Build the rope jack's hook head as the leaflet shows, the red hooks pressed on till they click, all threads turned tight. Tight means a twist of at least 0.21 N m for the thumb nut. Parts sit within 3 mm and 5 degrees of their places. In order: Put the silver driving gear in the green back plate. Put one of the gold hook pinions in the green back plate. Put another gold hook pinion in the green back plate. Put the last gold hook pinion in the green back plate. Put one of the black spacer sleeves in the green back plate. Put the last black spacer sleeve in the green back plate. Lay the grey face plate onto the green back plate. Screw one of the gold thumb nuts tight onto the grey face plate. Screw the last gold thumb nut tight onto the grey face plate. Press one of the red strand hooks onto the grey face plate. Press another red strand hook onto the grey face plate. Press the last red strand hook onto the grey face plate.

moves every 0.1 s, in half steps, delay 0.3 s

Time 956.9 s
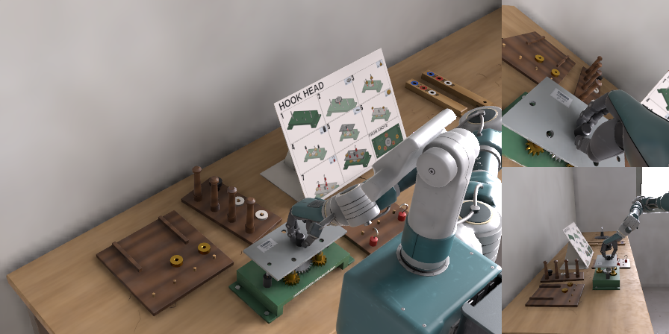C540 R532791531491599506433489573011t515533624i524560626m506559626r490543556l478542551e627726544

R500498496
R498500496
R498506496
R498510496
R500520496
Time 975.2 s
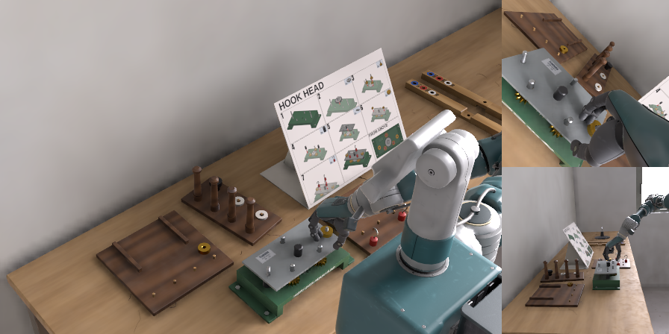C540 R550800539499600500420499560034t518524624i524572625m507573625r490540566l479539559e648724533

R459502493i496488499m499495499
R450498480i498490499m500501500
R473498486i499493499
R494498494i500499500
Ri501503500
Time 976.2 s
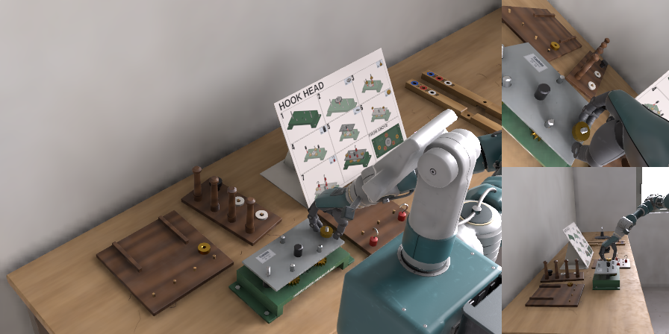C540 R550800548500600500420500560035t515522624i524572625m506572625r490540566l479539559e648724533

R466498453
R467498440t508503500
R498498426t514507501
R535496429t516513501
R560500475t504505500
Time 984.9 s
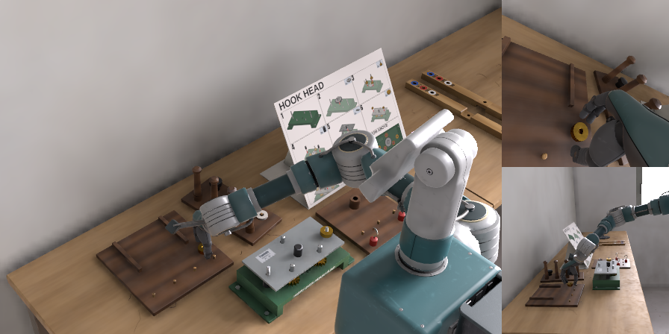C540 R476816548500600500473500596042t515518624i524575625m506575625r490540566l479539559e561739539

Rt500504500i500495500m500495500
Rt500504500i500495500m500495500
Rt500504500i500495500m500494500
Rt500504500i500495500m500494500
Rt500499500i500495500m500499500
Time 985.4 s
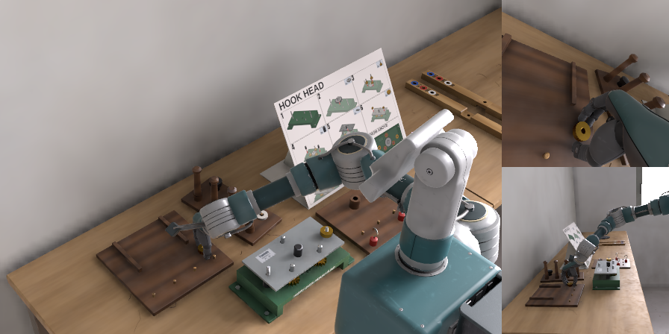C540 R476817548500600500473500596029t515523624i524567625m506567626r490540566l479539559e561740539

Rt500504499i499499499m500498498
Rt501510498i499497499m500496498r500500498l500501498
Rt501515497i499496499m500494498r500500497l501500497
R500496498t501513497i499495498r500500497l501500497
R500486498500498500500t501513497i499493498m499493498r500500497l501501498
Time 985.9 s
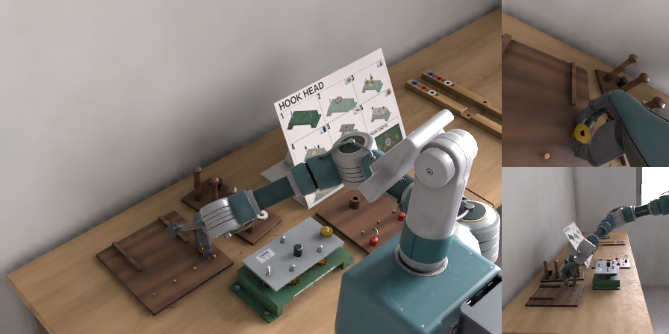C540 R476817548500600500473500596024t515523624i524563626m506563626r490540566l479539559e561740539

R504470496m499492497r500500497l500500498
R517452485500492500500t501513497r500500497l500500498
R532440469500484500500t500514497r500500497l500500498
R553438454500476500500r500501497l500501498
R566442441500472500500l500501498
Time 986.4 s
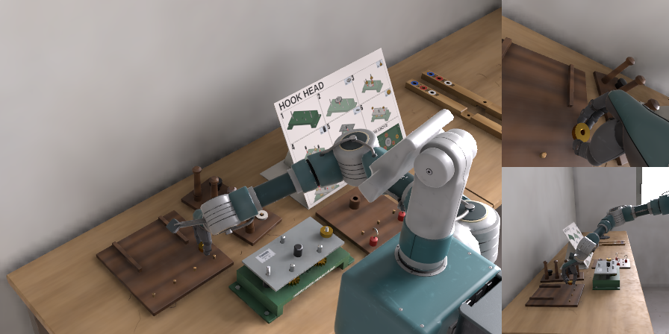C540 R477813548500600500472500596022t516526624i524563625m506563626r490540561l479540555e561739539

R575448434500470500500t501515496r500501498l500501498
R577452430500468500500
R577456430498468498500
R577458430498468498500i498493498r499501499l500501499
R575464432500470498500
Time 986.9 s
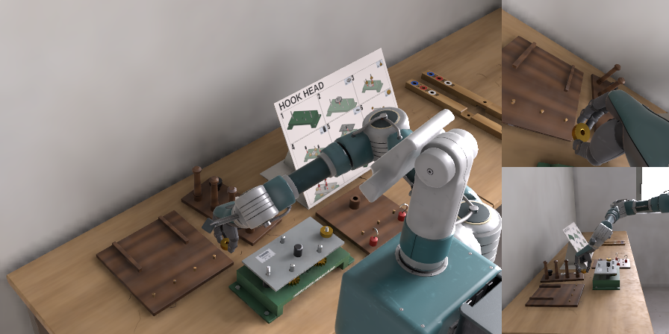C540 R490800536499600500453499588021t515526624i524563625m506563625r490541558l479541552e576729546

R569476436500474498500
R549492454500484498500t501514496r500502499
R526506474498490498500
R511512487
R506508494
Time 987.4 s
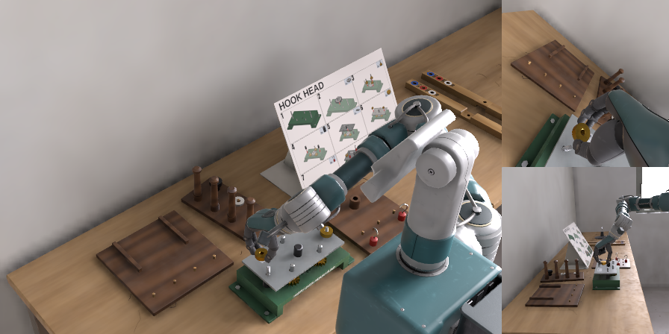C540 R511790518499600500430499572021t515526624i523563625m506563625r490542556l478542551e593724549

hold
R502500496
hold
hold
hold
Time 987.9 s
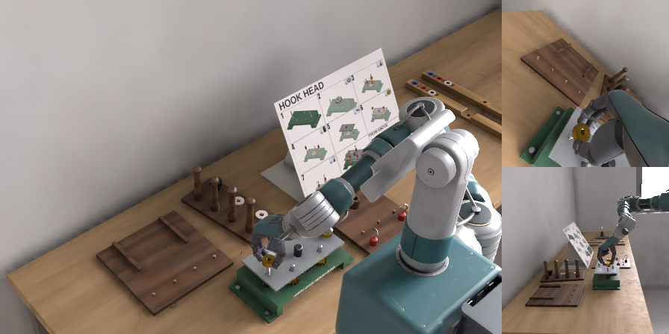C540 R514791516500600499428501570022t515526624i523563625m506563625r490543556l478542550e595725549

R498504496502500502500
R498510494
R500512494
R500512498
R500516498
R500520498
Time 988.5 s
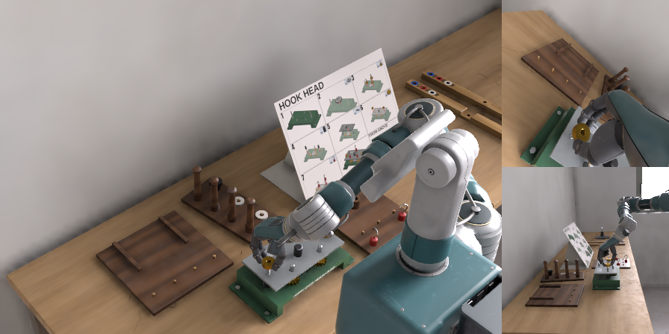C540 R514793516499600500428499570022t515526624i523563625m506563625r490543556l478542550e595726549

R500522496
R500520496500502500500
R500512496500514500500t500514496i499493498
R500504496502526502500
R500500496502522500500
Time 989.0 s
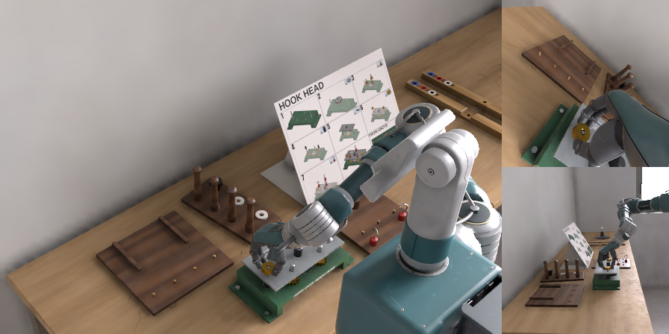C540 R514797516499600500428499570022t515526624i523563625m506563625r490543556l478542550e594729549

R500498496500510500500
hold
hold
R502498496500500498500t502507499i500496499m500496499
R504498494t499500500i500499500m500499500
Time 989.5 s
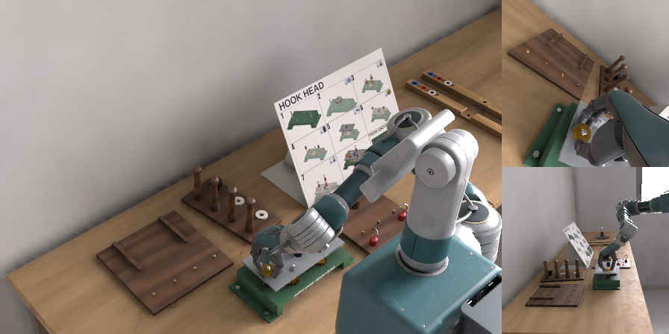C540 R513799516499600500438499579021t513527624i524563625m506563626r490543556l478542550e590731549

R504498494500502498500t500499500i500501500m500501500
R504498500t500498500i499501500m500501500
R506500528t500497500i499501499m500501499
R506500552500498500500t500497500i499502499m500502499
R490500531t501496500i500507500m500507500r500498504l500499503
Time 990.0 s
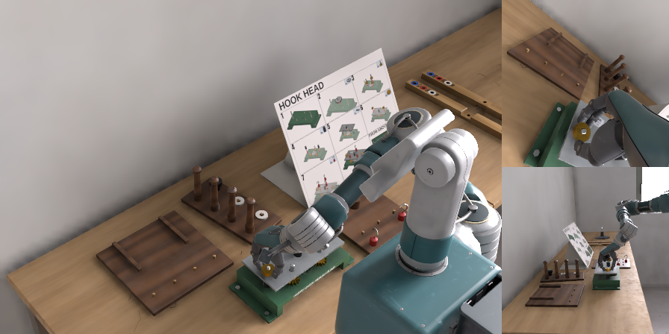C540 R514799515500600500439500579025t513526624i524565626m506566626r490543556l478542550e590731549

R467500489t502497500m500506500r500499503
R451500462r500498507l501498506e435502495
R452498452t509500501r500499504l500499503
R483496431r500500504l501498503
R522498426t513511500r500500502l501499503
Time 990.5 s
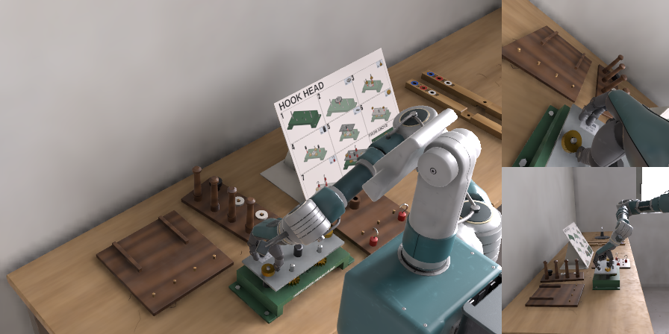C540 R512799521501600500438500579040t503517623i524572625m506572626r490542559l478541553e593730549

R555500462t503505500r500500502
R561500513t499503500r500500502
R564500543r500499501l500500501
R562504553m497490498r500499501
R520504557t499500500m498486497
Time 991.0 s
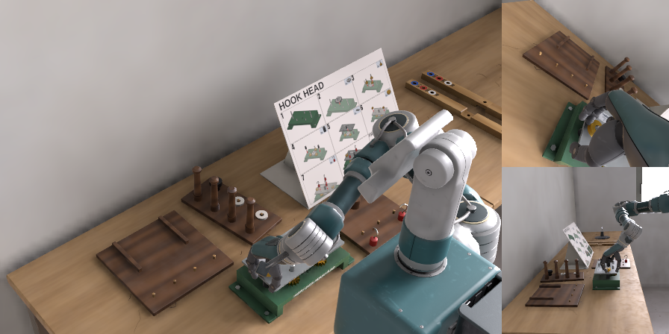C540 R512799508500600500438500578037t518520624i524572626m506573626r490541564l479539558e583732548

R464502555i497488499m500496499
R436498525i499496499m500501500
R441498487i500499500
R451498464i501501500
R456498455t509504500
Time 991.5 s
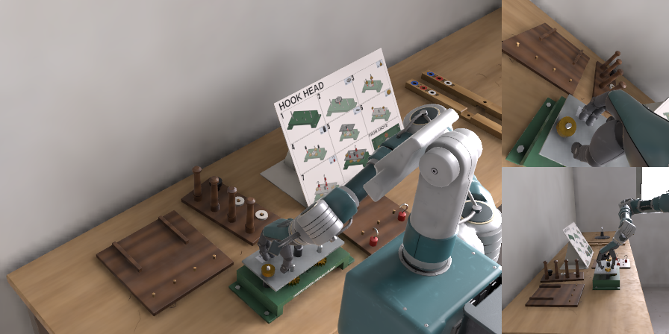C540 R517799522500600500438500579035t515521624i523571625m506571625r490540566l479539559e598729549

R483498437t515510500i500501500
R522500428t511513499
R555500462t502503500
R563498513t498499500
R564500543
